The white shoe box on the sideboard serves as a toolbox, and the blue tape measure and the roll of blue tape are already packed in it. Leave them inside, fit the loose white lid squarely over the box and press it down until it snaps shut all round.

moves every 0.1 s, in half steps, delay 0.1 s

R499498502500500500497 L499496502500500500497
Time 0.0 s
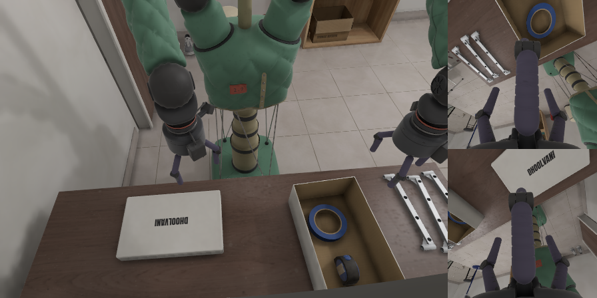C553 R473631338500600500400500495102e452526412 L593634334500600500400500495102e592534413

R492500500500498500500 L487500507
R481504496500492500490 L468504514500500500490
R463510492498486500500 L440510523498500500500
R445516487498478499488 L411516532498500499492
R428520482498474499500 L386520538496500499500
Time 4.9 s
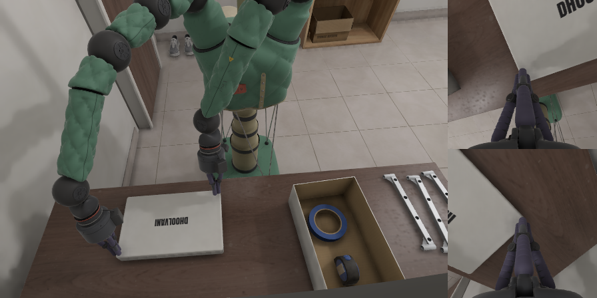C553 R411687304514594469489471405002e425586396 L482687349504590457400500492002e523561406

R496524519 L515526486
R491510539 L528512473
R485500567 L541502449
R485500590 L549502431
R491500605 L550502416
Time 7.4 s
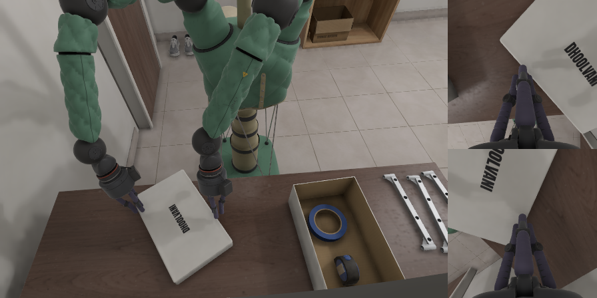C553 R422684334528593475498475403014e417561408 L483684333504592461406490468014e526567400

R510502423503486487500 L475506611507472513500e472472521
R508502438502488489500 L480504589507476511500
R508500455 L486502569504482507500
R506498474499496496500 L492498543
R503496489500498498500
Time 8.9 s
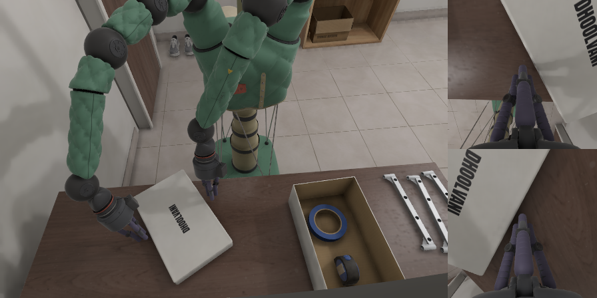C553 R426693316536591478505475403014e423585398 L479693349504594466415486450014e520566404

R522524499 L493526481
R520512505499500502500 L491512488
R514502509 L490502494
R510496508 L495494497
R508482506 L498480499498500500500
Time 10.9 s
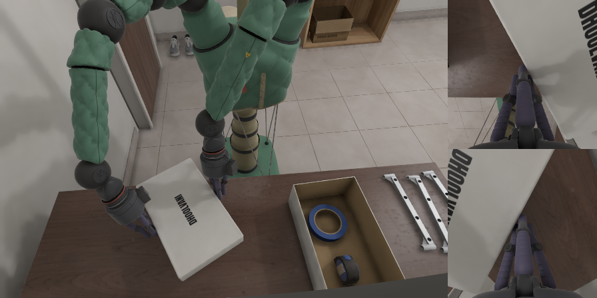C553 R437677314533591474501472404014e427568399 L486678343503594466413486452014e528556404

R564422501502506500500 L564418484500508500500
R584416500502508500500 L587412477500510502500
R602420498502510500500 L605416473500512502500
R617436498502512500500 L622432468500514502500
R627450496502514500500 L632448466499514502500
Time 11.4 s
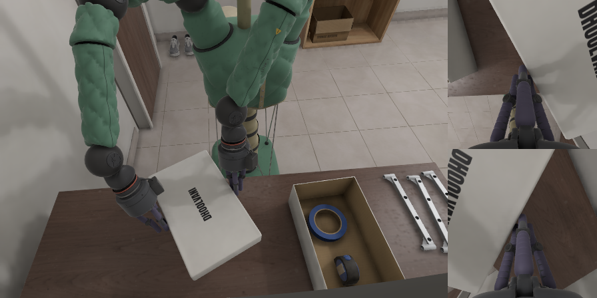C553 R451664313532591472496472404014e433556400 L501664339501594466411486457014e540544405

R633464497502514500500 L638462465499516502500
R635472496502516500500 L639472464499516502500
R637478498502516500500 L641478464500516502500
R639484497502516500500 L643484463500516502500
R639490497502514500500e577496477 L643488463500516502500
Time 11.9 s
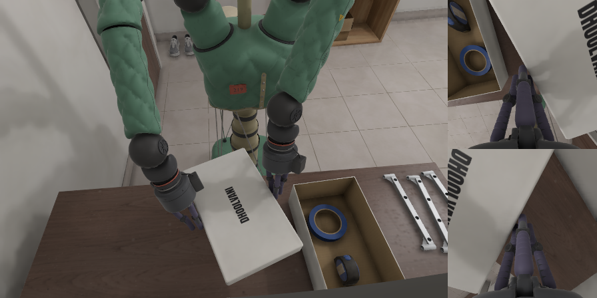C553 R475657311528591470485473405014e445549399 L528658332497594467407485467014e561538405

R641492497502514500500 L643492463499516502500
R641492497502514500500 L643494461499516502500
R641494497500516500500 L641494462499516502500
R641494497500516500500 L641494462500516502500
R641494497500516500500 L641494462500516502500
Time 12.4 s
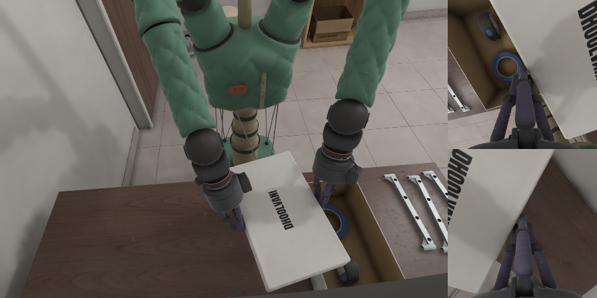C553 R502656309524592468476473407014e460548396 L557657324492594468404484477014e579540406

R641494497502516500500 L641496464500516502500
R641494495502516500500 L639496462499516502500
R635498496502514500500 L634498466499516502500
R629504498500514500500 L624504468500516502500
R611516500500512500500 L606516472500514502500
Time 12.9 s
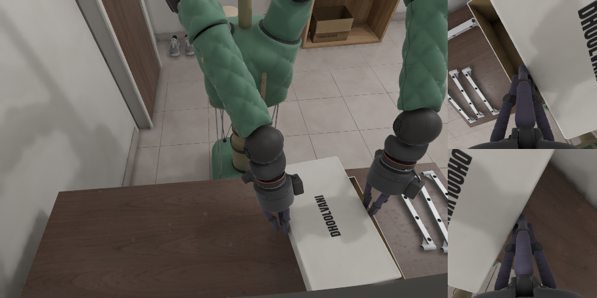C553 R529656308520592466466474410014e479553394 L585657316488595470402483487014e592546406

R590526499500510500500 L587528477500512500500
R560536500 L554536487
R533538502 L525538494
R513528503 L506528501
hold
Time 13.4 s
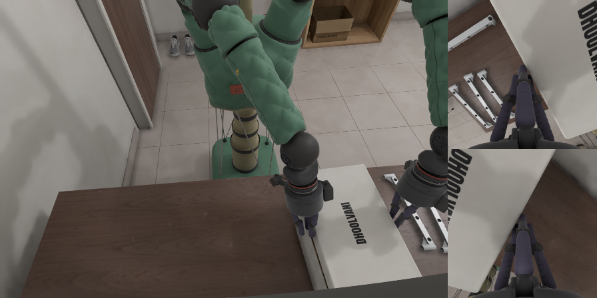C553 R543662307517592465461474412014e491562393 L599664312486595471402483493014e599557404

hold
hold
hold
hold
R500500502502500501500 L494504501501500504500
R500504500 L492510502503498505500
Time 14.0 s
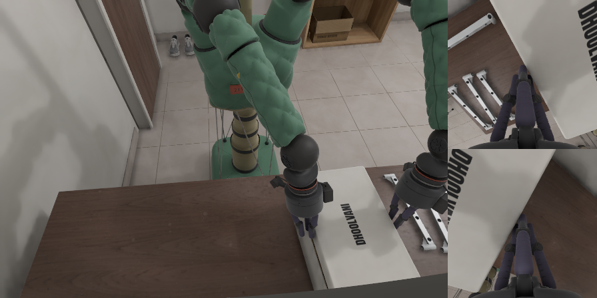C553 R543664307517592465461474412014e492563393 L600665312486595471402484493014e599559403

R500508500 L492514502
R500510500 L492514502
R496508501 L488510503
R495506503 L486504503
R495506503 L486502503
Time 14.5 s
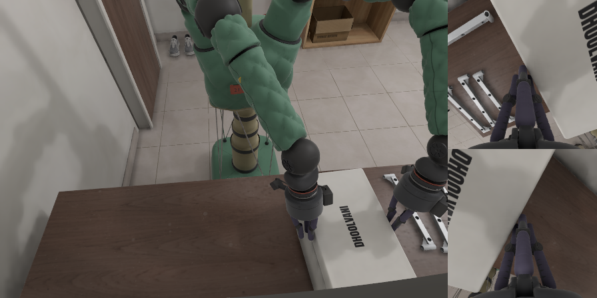C553 R543666306516593466461475411014e493566393 L599668312485595472402482492014e599562402

R497508505501498498500 L489502505500502498500
R498508509 L491504506
R500508510499500496500 L492504508499500496500
R500510510 L494504508497500497500
R500512508497500495500 L494506508
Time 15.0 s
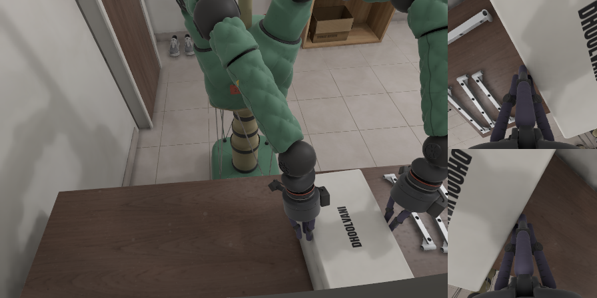C553 R542668307517593467461475411014e492567392 L599670312486595472402483492014e599562402

R501518504495500495500 L493512506496500499500
R502522501 L492518502496500499500
R502524501495500497500 L492522502
R503524503 L492524502
R503522503 L492520502
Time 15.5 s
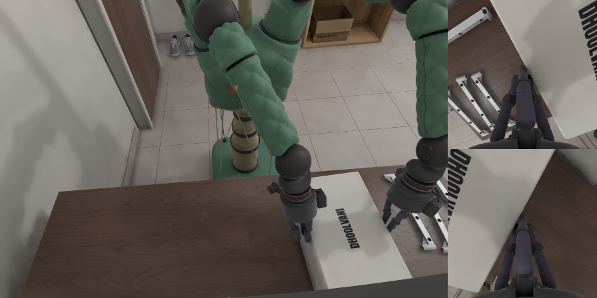C553 R542673307519591464460474412014e491569392 L599673312488594469401485493014e599562402

R503516503 L492516502
R500510502 L494510501
R497502503 L499504502
R488498501 L507498504
R482494500 L514494505498500500500
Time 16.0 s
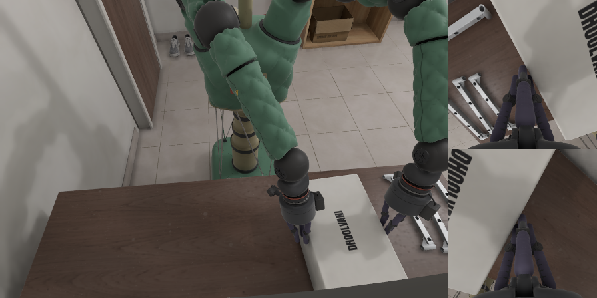C553 R542676307519591464461473412014e492571392 L599676312488594469401485493014e599565401

R482494500 L514492505
L509494504
hold
hold
R497496503
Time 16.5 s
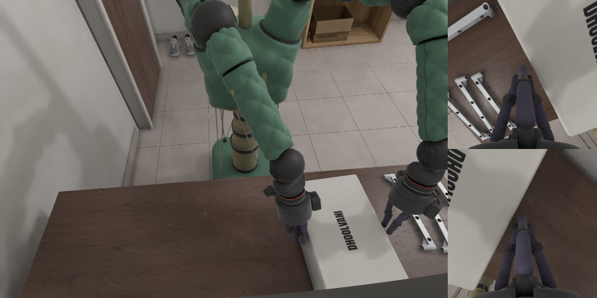C553 R540676307520591464460473412014e490570391 L601676312487594469401484493014e600565402

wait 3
R497496503 L495496503
R492496502 L493494504
hold
hold
R497498503
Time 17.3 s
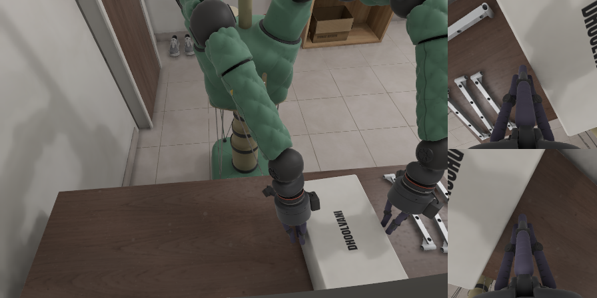C553 R539676307520591464460473412014e489570391 L601676313487594469401484493014e600565402

hold
hold
hold
R497480503500500500495 L499480502500500500496
R499462502500500500486 L497462503500500500486
R503438503 L492438502
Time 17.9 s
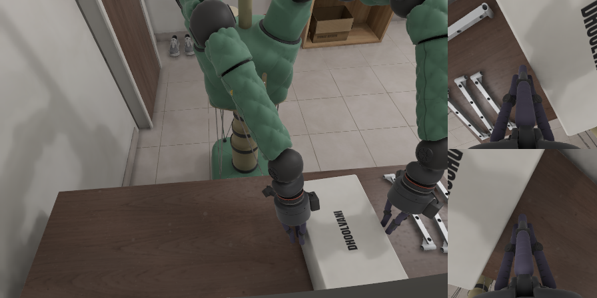C553 R539676307520591464460473412014e489570391 L601676313487594469401484493014e600565402

R511426503 L484426502
R532436503500498498500 L461438501502502501500
R550462504501498496500 L439462502505504503500
R558494502502498493500 L428492501505504505500
R556514503 L433512502505502505500
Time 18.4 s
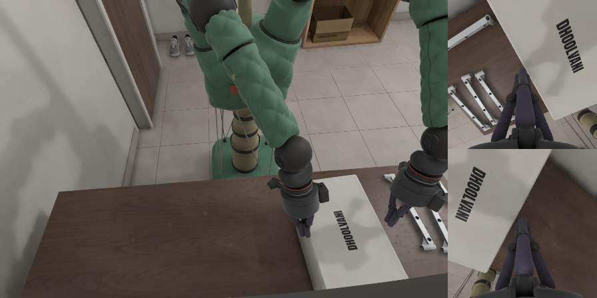C553 R543664307520591464461474412002e491563393 L596665313487594469402484494002e598557403

R537526501 L451526502
R519530504 L472530503
R507528504 L486528503
R501522504 L495522503
R499516502 L499516502
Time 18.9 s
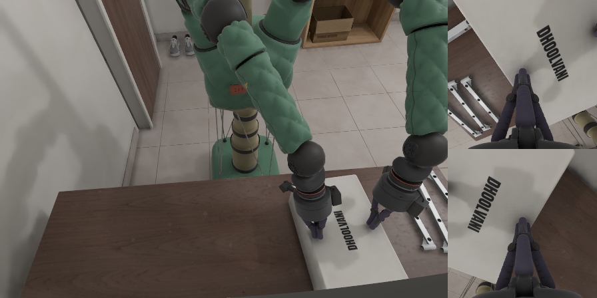C553 R551670307523591465461476411002e496570393 L587670312484595472402482494002e594559401

R497518503 L499514502
hold
hold
hold
R498496507 L498494507
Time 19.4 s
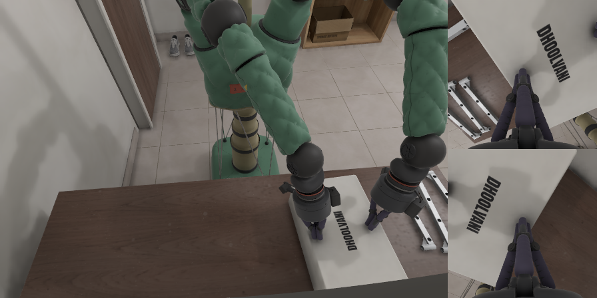C553 R551670307523590464460475412002e496571392 L587671312484594471402482494002e594561400

R497474513500500500508 L498472511500500500510
R494444526 L500442525500500500508
R491414541500500500540 L502412541500500500540
R484392561500500500540 L503392563500500500540
R480394581500500500540 L505392581500502500540
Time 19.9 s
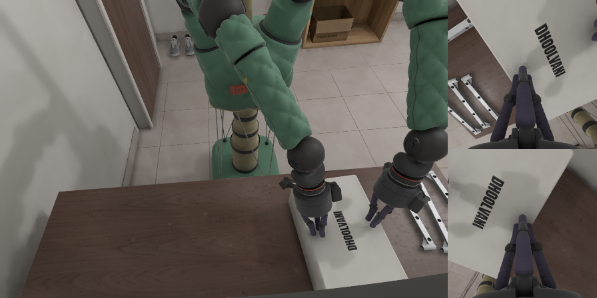C553 R551665309523591464460475412020e494563394 L588665315484594471402482494016e595554404

R478400588500500500540 L508398591500502500540
R478408588500500500540 L510408590500500500540
R481424577500500500530 L508424576502500500540
R484442560 L506444560502500500540
R489464538 L503466536502500500540
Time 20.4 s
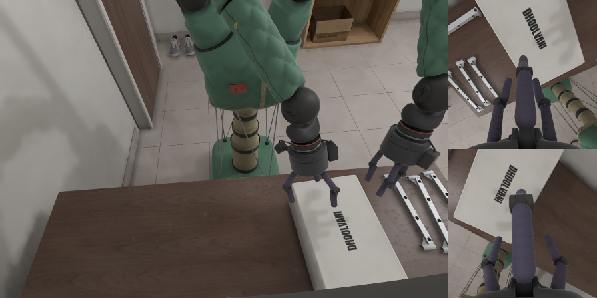C553 R547646325523590464460475412102e487541404 L589645331484594471402482494054e599533418

L500482518502500500540
L500490508500500500540
L499494504500500500538
hold
hold
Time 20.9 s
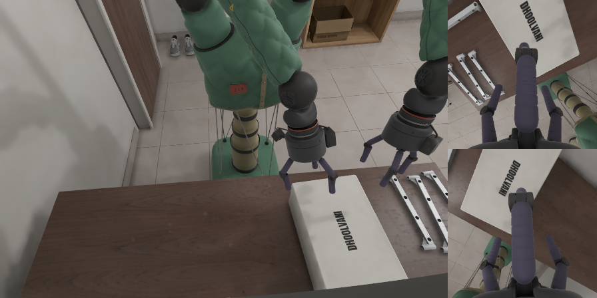C553 R546642329523590464460475412102e485536407 L590642335484595471402482494094e599529422

hold
hold
hold
hold
hold
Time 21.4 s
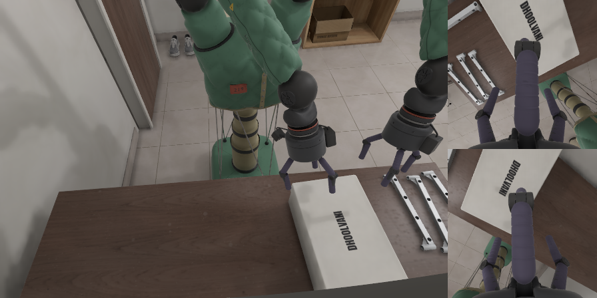C553 R546641329523590464460475412102e485536407 L590642335484595471402482494102e599529422

hold
hold
hold
hold
hold
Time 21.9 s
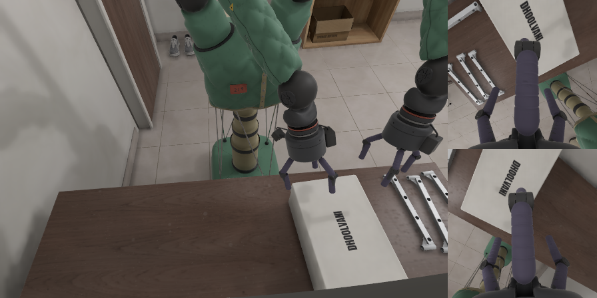C553 R546641329523590464460475412102e485536407 L590641335484595471402482494102e599529422

done
